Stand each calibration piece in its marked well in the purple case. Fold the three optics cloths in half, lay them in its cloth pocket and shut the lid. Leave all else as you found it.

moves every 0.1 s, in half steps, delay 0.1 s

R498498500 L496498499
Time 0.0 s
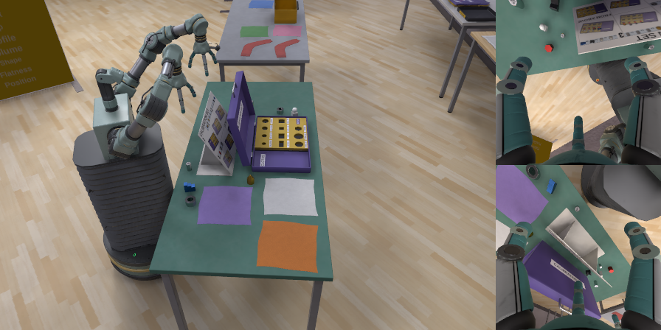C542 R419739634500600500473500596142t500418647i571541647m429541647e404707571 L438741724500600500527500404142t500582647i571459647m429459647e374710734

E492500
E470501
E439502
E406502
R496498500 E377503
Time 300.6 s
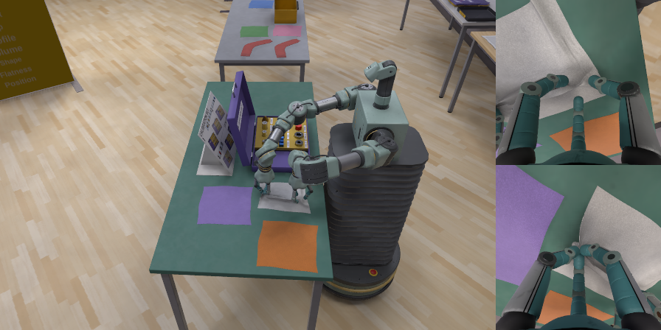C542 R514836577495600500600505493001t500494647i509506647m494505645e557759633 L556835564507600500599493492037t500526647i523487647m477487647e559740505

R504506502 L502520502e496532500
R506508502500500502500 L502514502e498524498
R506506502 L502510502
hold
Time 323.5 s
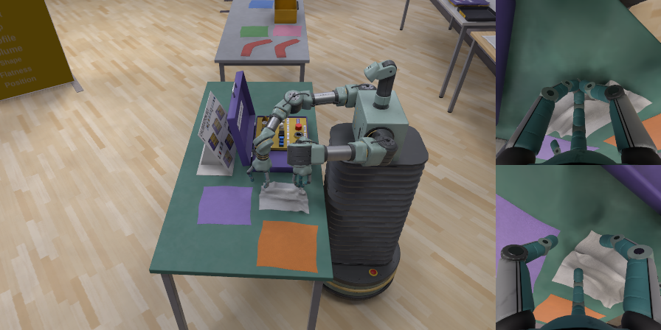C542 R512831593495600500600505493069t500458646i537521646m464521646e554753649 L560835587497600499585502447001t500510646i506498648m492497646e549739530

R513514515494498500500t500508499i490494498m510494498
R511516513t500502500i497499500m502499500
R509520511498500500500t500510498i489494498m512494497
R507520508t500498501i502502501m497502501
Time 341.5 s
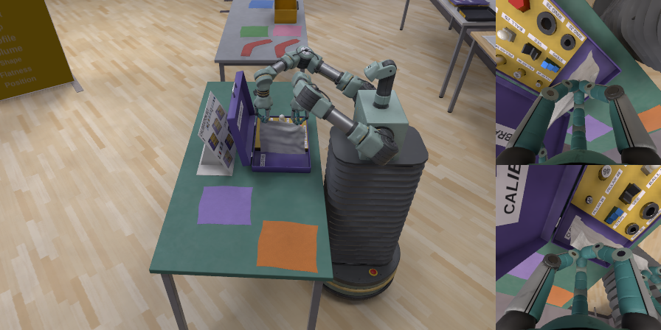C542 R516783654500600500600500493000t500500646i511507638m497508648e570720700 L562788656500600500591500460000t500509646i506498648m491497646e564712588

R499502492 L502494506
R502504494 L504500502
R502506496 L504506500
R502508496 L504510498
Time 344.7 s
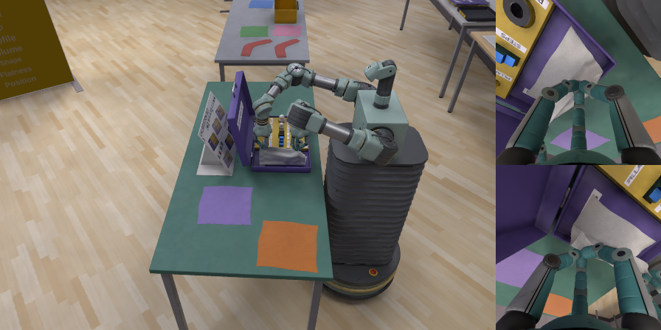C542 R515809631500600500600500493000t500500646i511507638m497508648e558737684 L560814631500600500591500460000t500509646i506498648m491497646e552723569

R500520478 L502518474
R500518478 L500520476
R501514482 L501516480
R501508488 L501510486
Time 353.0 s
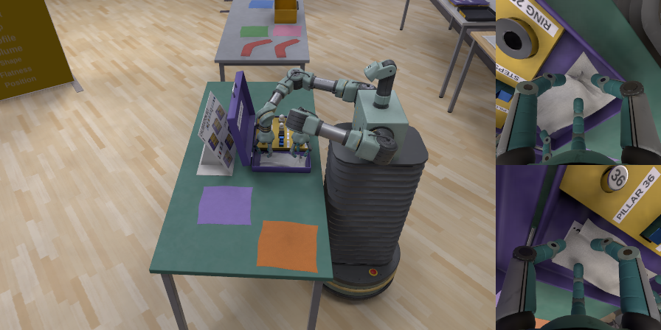C542 R519829648500600500600500493045t500470646i526515647m473516647e562748699 L564829643500600500591500459045t500531647i526485646m474485646e553735583

R502466500 L504466498
R502464498 L502466498
R502466498 L502466498
R502466498 L502466498
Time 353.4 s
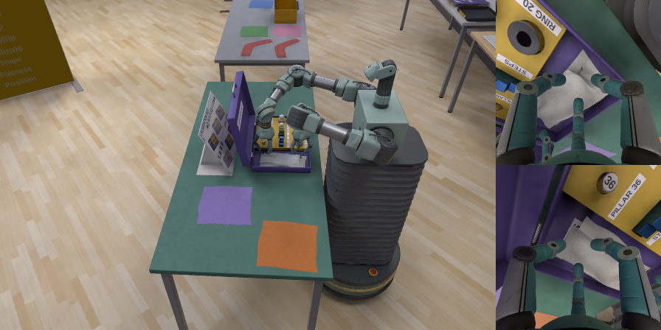C542 R519824648500600500600500493045t500470646i526515647m473516647e563744699 L564824644500600500591500459045t500531647i526485646m474485646e554731582

R502468498 L502468498
R502476498 L502478498
hold
hold
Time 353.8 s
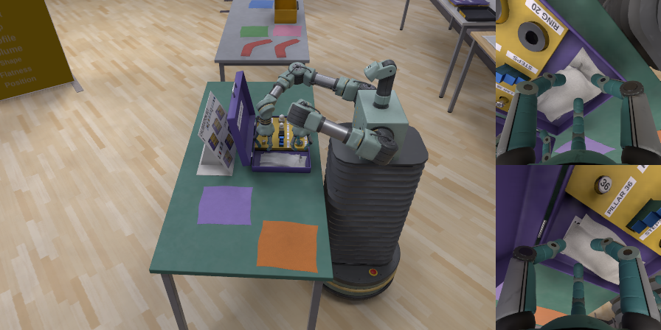C542 R519819648500600500600500493045t500470646i526515647m473516647e563741700 L564819643500600500591500459045t500531647i526485646m474485646e554728581

hold
R503498482502502500500t500496500i504502500m497502500 L505498484500498500500t500504499i504498500m496498500
R501500464t500488500i510506500m490505500 L507498465500496500500t500511499i510494500m490494500
R500500440 L512498441500494500500t500510500
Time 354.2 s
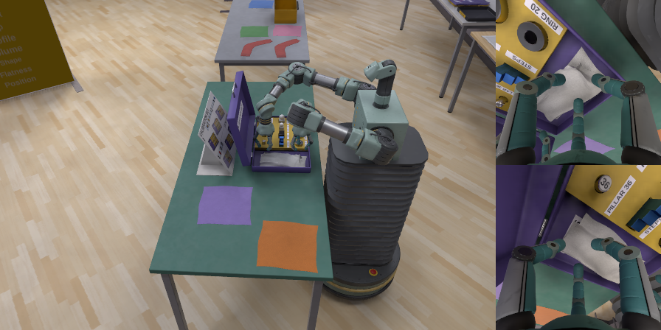C542 R519819646500600500600500492053t500465647i530517647m470517647e562741697 L565819641500600500592500460054t500535646i530483646m470483647e554728579

R498500422500502502500 L512498425500492500500
R498500414500504502500 L514500417500490500500
R497500412m499501500 L516500417500490500500t500501500
R496500414500504500500 L518502416500490500500
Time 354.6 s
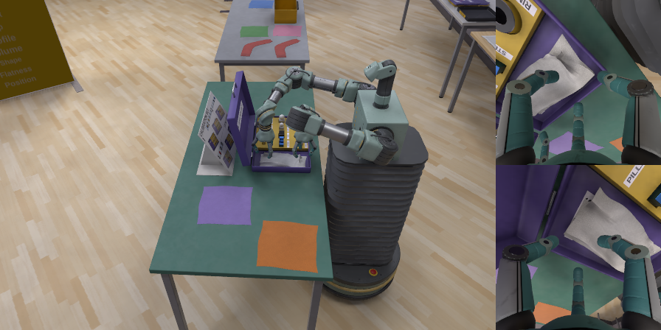C542 R518819631500600501600500491068t500458646i536521647m464521647e558742686 L567819627500600500594500466068t500541647i536479646m464479647e551726568

R498502414 L518502418498488500500
R498506414500504502500 L518504418498488498500
R498510416 L518506418498490498500e497494436
R496514416498504504500 L518510418498492498500
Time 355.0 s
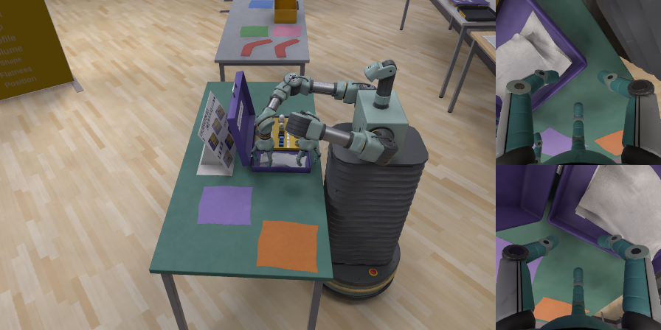C542 R517821615499600501599501488068t500458646i536521647m464521647e554745672 L570820612500600500596500472068t500542647i536479646m464479647e550724556

R496518416496504504500 L518514418498492498500
R498520418496504506500 L520516422496490496500
R496520420 L522518422496490496500
R497518430498502506500 L522516422496490496500
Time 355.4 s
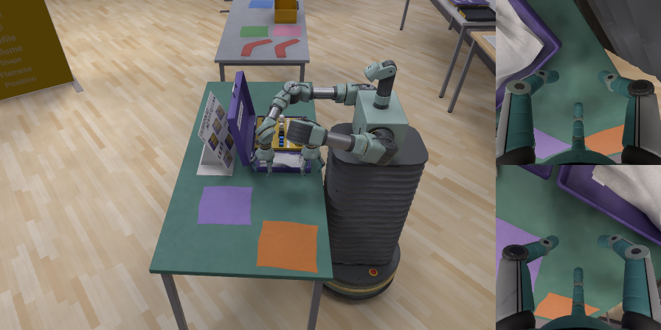C542 R516825600497600499599503486068t500458646i536521647m464521647e553749659 L573824597502600498598497478068t500542647i536479646m464479646e550725545

R498514440498502504500 L520516424498492496500
R501510456498502504500 L519514432498492498500
R502508470498502502500 L516512443496494498500
R501502486 L513508459496494498500
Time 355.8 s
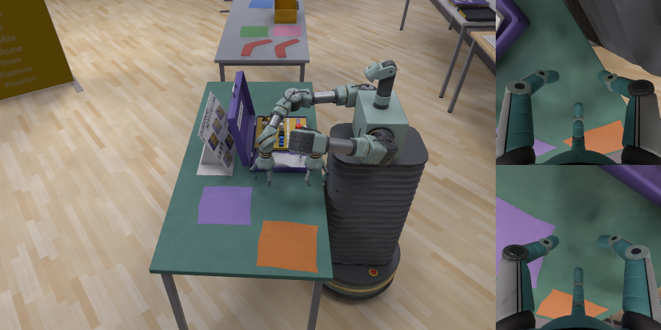C542 R515828590495600499599505485068t500458646i536521647m464521647e554752650 L576827584504600497598496483068t500542647i536479646m464479646e551727534

L510506473
L507502487
hold
L502498500
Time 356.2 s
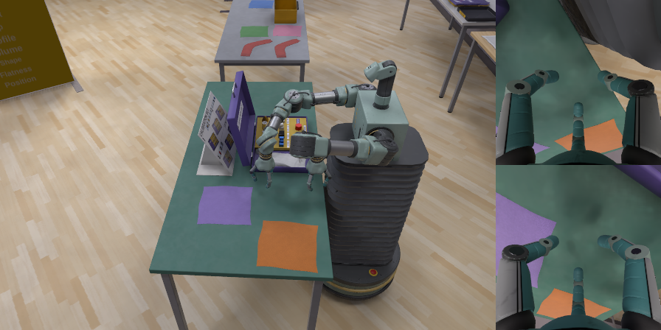C542 R515828589495600498599505485068t500458646i536521647m464521647e554752649 L577828580505600496599495485068t500542647i536479646m464479646e551728531

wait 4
R502498506 L502498504
hold
hold
hold
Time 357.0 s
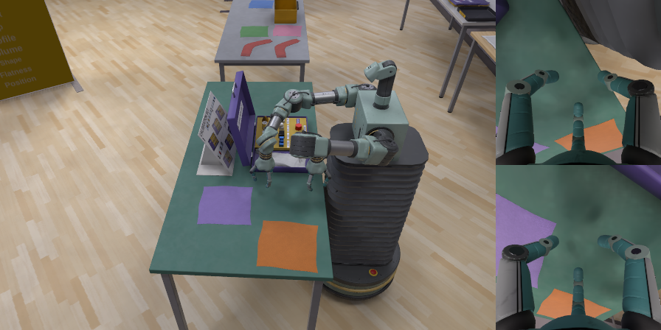C542 R515828590494600498599505485068t500458646i536521647m464521647e554752649 L577828580505600496599495485068t500542647i536479646m464479646e551728531

hold
B500503500
B500511500
B500523500
B500535500
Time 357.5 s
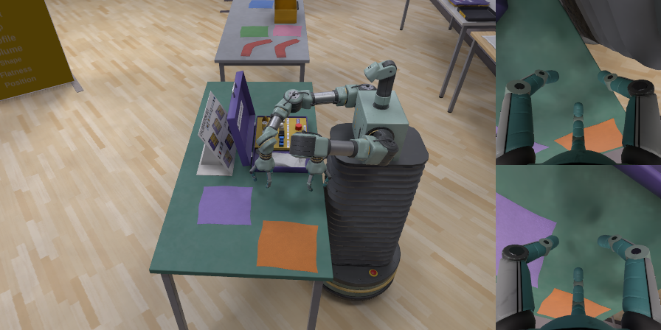C542 R514828588494600498599505484068t500458646i536521647m464521647e553752645 L577827578505600495599495485068t500542647i536479646m464479646e551728526

B499545500
B499553500
B499558500
B500559499
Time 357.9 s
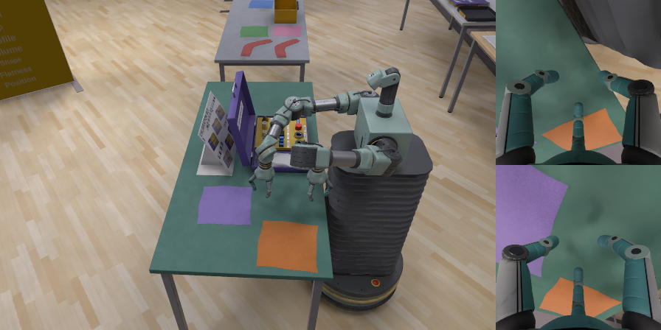C542 R513828566495600498599505485068t500458646i536521647m464521647e552752623 L576828557505600496599495485068t500542647i536479646m464479646e550728504

B500558499
B500554500
B499548500
B499540500
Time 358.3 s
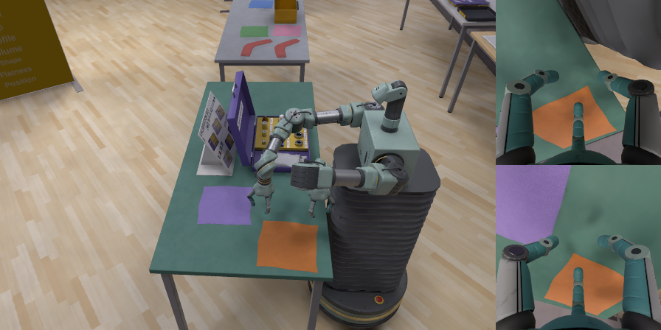C542 R511828542495600499599505484068t500458646i536521647m464521647e550752600 L574828532505600496599495485068t500542647i536479646m464479646e548728481

B500529500
R504496506 B500517500
hold
hold
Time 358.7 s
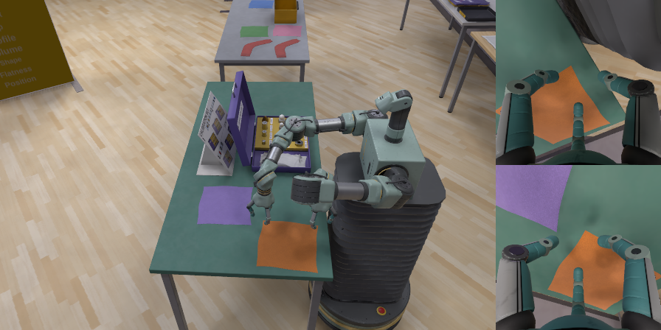C542 R511828531494600499599505484068t500458646i536521647m464521647e550752592 L573828521505600496599495485068t500542647i536479646m464479646e547728474

hold
hold
hold
hold
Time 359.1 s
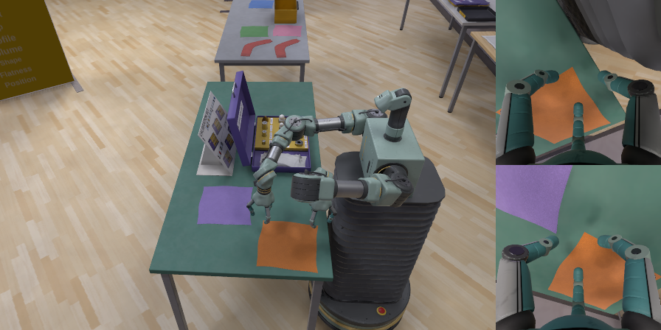C542 R511828532494600498599505484068t500458646i536521647m464521647e550752592 L573828523505600496599495484068t500542647i536479646m464479646e548728473

hold
hold
hold
R504504502 L502504502
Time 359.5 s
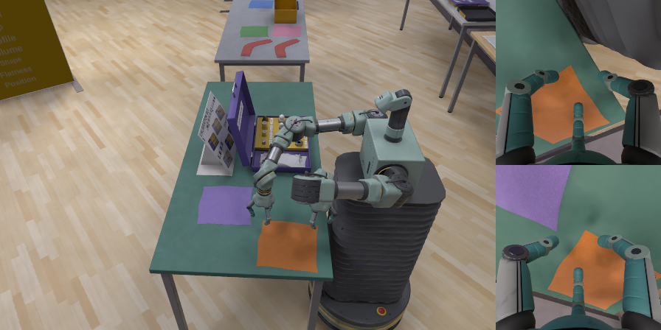C542 R511828532494600499599505484068t500458646i536521647m464521647e550752592 L573828522505600496599495484068t500542647i536479646m464479646e548728473

R504510500 L502512500
R504520500 L502522500
R502526502 L500528500
R504532502 L500532502
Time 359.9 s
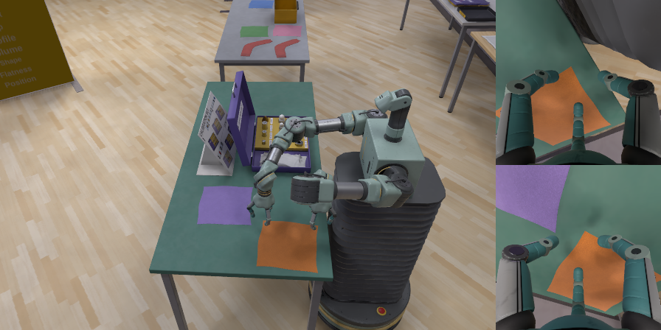C542 R511831532494600499599505484068t500458646i536521647m464521647e550754591 L573831522505600496599495485068t500542647i536479646m464479646e547731473

R504532502498500500500 L500532502
R504526502 L500528502
R504522502 L500522500
R504514502 L502516500
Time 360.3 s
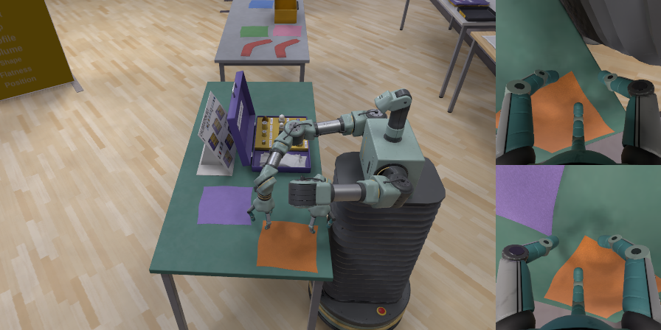C542 R511837532495600498599505484068t500458646i536521647m464521647e550758591 L573837522505600496599494484068t500542647i536479646m464479646e545737474

R504510502 L502512500e497522492
R502504502 Le499518492
L502500502
hold
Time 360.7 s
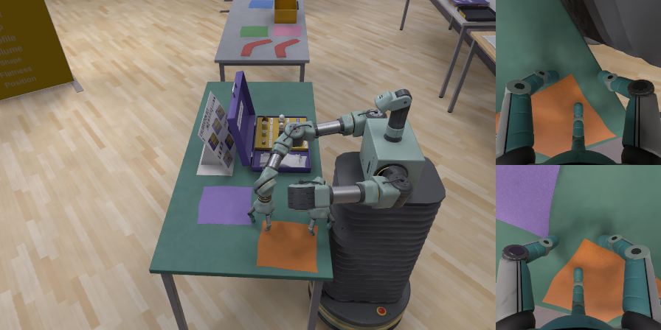C542 R511839532495600498599505484068t500458646i536521647m464521647e550760591 L573839522505600496599495485068t500542647i536479646m464479646e545739474

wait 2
R502498502
R502500502 L502500502
R502502502 L502502502
R502504502 L502504502
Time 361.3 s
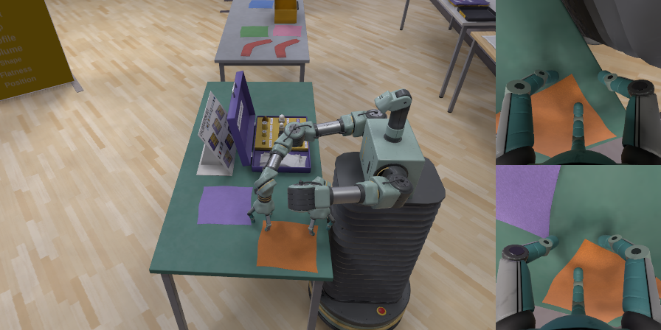C542 R511839532495600498599505484068t500458646i536521647m464521647e550760591 L573839522505600496599495484068t500542647i536479646m464479646e545740474

L502504500
R504504502 L502504500
hold
hold
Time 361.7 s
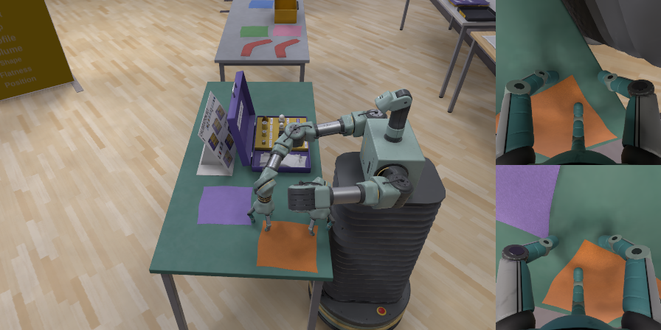C542 R511839532495600498599505484068t500458646i536520646m464521647e550760590 L573839522504600497599495484068t500542647i536479646m464479646e545740473

Li501500501
hold
Li501500502
Ri501501501
Li501499502
hold
Rt500504500i497499501m504498500 Lt500496500i497502501m504502500
R504502498t500505500i496498500 L502502498t500495500i496503500
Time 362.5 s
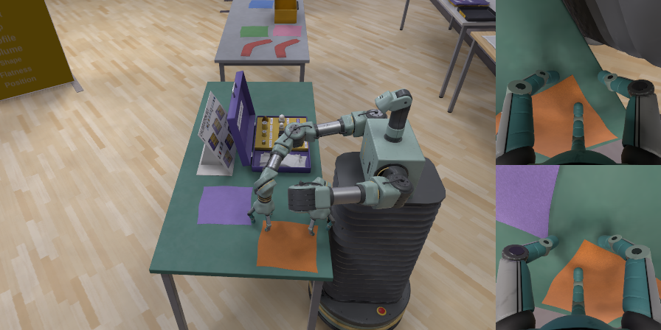C542 R511839532495600498599505484066t500459646i536520646m464521647e550760590 L573839522504600497599495484066t500541647i535480647m464479647e545740473

R504502496t500505500m504498500 L500502494t500495500i495503500m504502500
R504502494t500505500i496498500m504497500 L499502492t500495500m504503500
R505502492t500505500m504497500 L499502490t500495500m504503500
R505502490t500505500m504497500 L497502490t500495500m504502500
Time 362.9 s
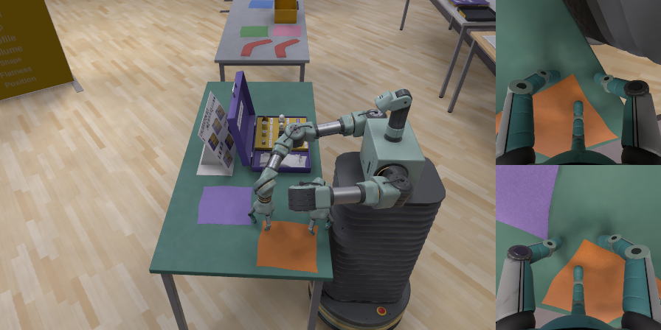C542 R512839531495600498599505484058t500465646i536519646m469517647e550760590 L572839522504600497599495484057t500534647i535481647m469483647e545740472

R505502490t500505500i499501500m505498500 L497502490t500495500m504502500
R505502490t500505500m505498500 L497502490t500495500i494501500m504502500
R507502489t500505500m505498500 L497502490t500495500i494501500m504502500
R507502489t500505500i498503500m504497500 L497502490t500495500i498498500m504502500
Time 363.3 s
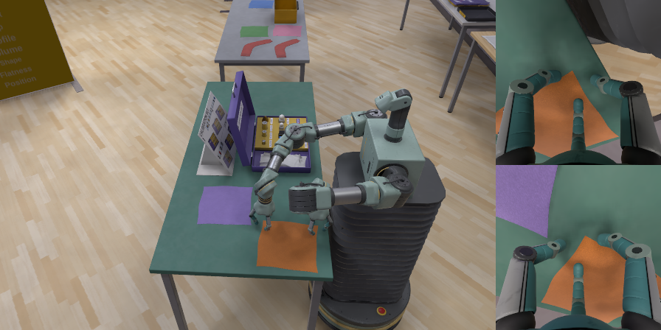C542 R512839530495600498599505484051t500472646i538518646m475515647e551760588 L571839521505600497599495484048t500528647i534483647m474485647e545739471

R507502491t500505500i498503500m504497500 L497502490t500495500i499498500m504502500
R507502491t500505500m504497500 L495502490t500495500m504502500
R507502491t500505500m505498500 L495502490t500495500m504503500
R507502491t500505500i499503501m505498500 L495502492t500495500i498497500m504503500
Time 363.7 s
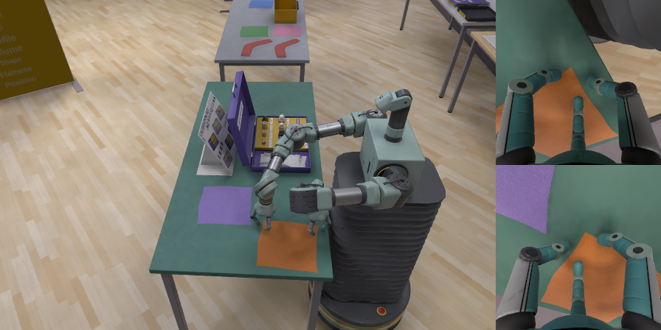C542 R513839528495600498599505485043t500478646i539518646m480512647e551760587 L571839519505600497599495484042t500522647i536483647m478487647e546739469

R507502491t500505500m505497500 L495502492t500495500m504503500
R507502491t500505500m504497500 L495502492t500495500m504502500
R507502489t500505500m505497500 L493502492t500495500i498497500m504502500
R507502489t500505500m505497500 L495502492t500495500m504502500
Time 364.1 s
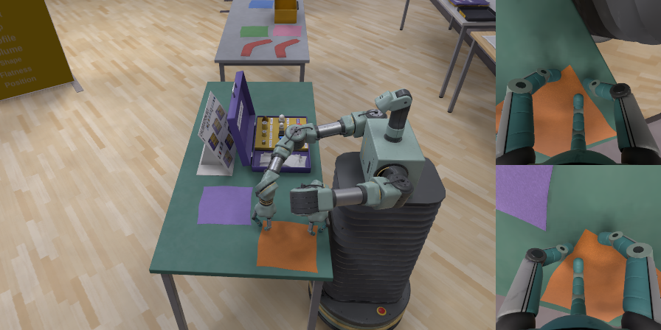C542 R513839527495600498599505485035t500484646i541518646m485509647e551760586 L570839518505600497599495484034t500516647i537483646m483490647e546739468

R507502489t500505500i497504500m505497500 L495502492t500495500m504502500
R507502491t500505500i497504500m505497500 L495502490t500495500i499496501m505502500
R507502491t500505500m505497499 L495502490t500495500m505503500
R507502491t500505500m505497500 L495502490t500495500m505503500
